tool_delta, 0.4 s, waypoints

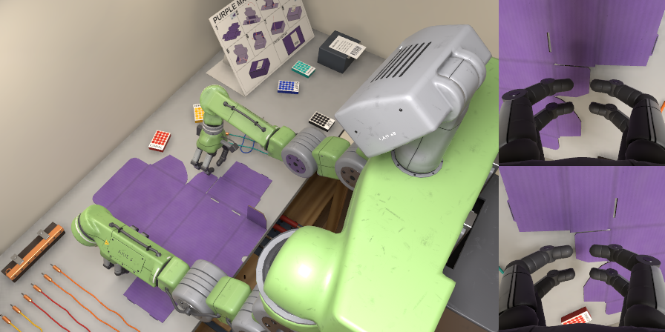R -126 1217 869, -11 98 -19, -54 -22 -81, 20, tips 18 -18 130, 18 18 131, -18 18 130, -18 -18 130. L -324 1218 573, 13 98 17, -55 21 -81, 20, tips 18 18 130, 18 -18 130, -18 -18 130, -18 18 131. Base. Camera 2043, 0 81 58, 100 0 0

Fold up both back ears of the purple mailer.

R500492546501498500499t500500500i500500500m500499499r500500500 L500507545499498500501t500500500i500500500m500500500r500500500 B500500500
